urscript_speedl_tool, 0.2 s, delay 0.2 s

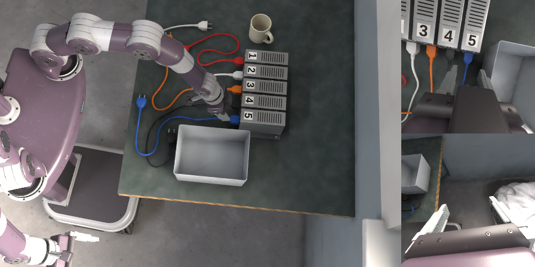R -301 1368 89, 68 73 -6, -2 -7 -100, 94. L 95 1537 601, 35 94 -3, -10 0 -100, 50. Base. Camera 1675, 0 95 32, 100 0 0

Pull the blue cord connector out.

speedl(in_tool([0.000, 0.000, 0.000, 0.00, 0.00, 0.00]), a=5) # right
rq_move(0) # right
speedl(in_tool([0.000, -0.003, 0.092, 0.00, 0.00, 0.00]), a=5) # left
rq_move(127) # left
set_base([0.000, 0.000, 0.00])
